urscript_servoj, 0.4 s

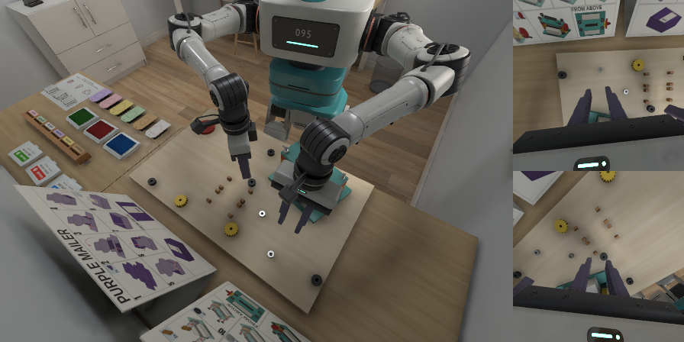R joints 102 9 -98 65 -75 88 -67, 535 -22 137, -1 4 -100, -84 -54 -1, 34. L joints 104 21 -107 58 -74 76 29, 640 154 138, 17 -9 -98, -11 -99 8, 34. Torso joints 308. Base. Camera 877 203 681, -52 -29 -81, -42 91 -5
servoj([1.7745, 0.1542, -1.7026, 1.1426, -1.3151, 1.5404, -1.1696]) # right
rq_move(188) # right
servoj([1.8221, 0.3658, -1.8720, 1.0183, -1.2843, 1.3227, 0.5106]) # left
rq_move(188) # left
set_torso([0.308])
set_base([0.000, 0.000, 0.0000])

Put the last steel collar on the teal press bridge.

servoj([1.7565, 0.1305, -1.7227, 1.0761, -1.3467, 1.5504, -1.3005]) # right
servoj([1.7392, 0.3049, -1.8790, 0.9655, -1.4189, 1.0906, 0.3597]) # left
set_base([0.000, 0.000, 0.0001])
